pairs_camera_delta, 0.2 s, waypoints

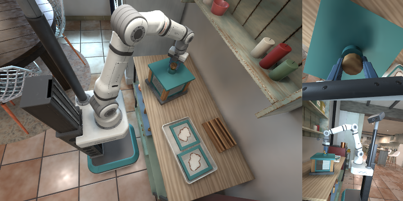R 149 -227 899, -13 50 86, 85 50 -16, 42. Base. Camera 880, 13 -50 -86

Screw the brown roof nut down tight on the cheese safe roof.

position x=-1 y=+3 z=+4 rotation rx=-0.8 ry=+3.3 rz=+5.6 grip=-10 | base forward=+0 left=+0 turn_left=+0.0
